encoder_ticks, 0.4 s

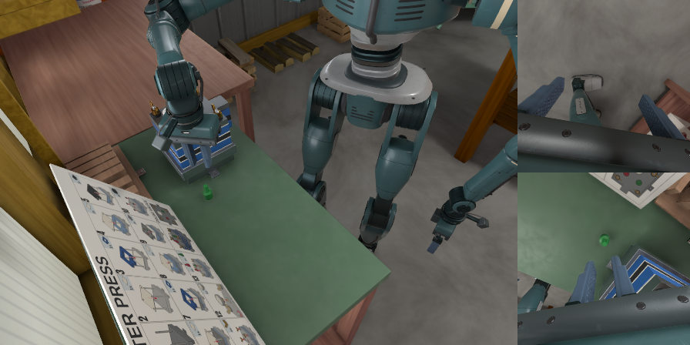R joints 65 50 -69 98 -105 94 28, 473 -255 985, 0 0 -100, 29 -96 0, 24. L joints 6 35 -93 51 -162 16 -25, 97 328 495, -1 -1 -100, 99 -17 -1, 110. Torso joints 486. Camera 853 134 1533, -55 -35 -75, -46 88 -7
2790,2613,1267,3165,852,3120,2369,24,2119,2446,988,2625,205,2227,1769,110,486

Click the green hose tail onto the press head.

2756,2597,1235,3122,817,3055,2192,24,2119,2446,989,2625,205,2227,1769,110,486
